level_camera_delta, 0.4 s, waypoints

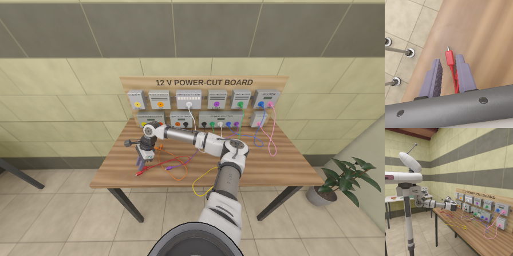R -272 574 374, -41 86 -29, -58 0 81, 22. Base. Camera 1438, 0 65 76, 100 0 0

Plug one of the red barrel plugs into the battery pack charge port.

R490537490500504500500 B500500500
